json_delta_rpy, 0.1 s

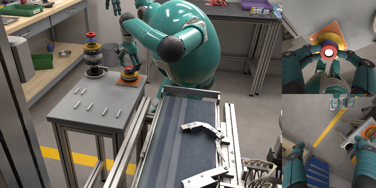R 317 -194 272, 0 0 -100, 0 100 0, 126, tips 0 -75 146, 12 74 147, -12 74 147. L 376 128 64, 0 1 -100, 27 -96 -1, 34, tips 0 27 129, 12 -24 131, -12 -24 131. Base. Camera 831 1094 597, -40 -75 -53, -88 47 0

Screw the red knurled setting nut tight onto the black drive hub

{"left": {"rotation": {"roll": 0.0, "pitch": -0.1, "yaw": -12.7}, "grip": 0.15}}
